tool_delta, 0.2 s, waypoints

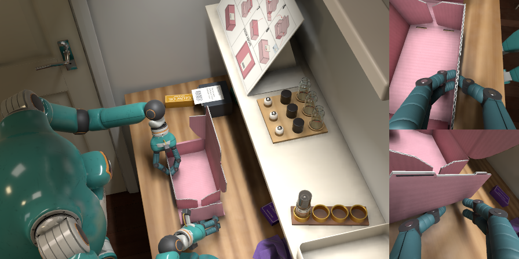R -51 1568 836, 46 60 65, 87 -46 -19, 31, tips 0 -24 145, 12 24 147, -12 23 147. L -181 1557 1040, 16 86 -48, -96 2 -28, 0, tips 0 11 143, 12 -2 145, -12 -4 144. Base. Camera 1595, -5 79 62, 100 6 0

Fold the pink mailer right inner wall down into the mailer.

R520502503490504493499t500500500i500499500 L492501511499499499500t500479489i500516492m500515494 B500500500
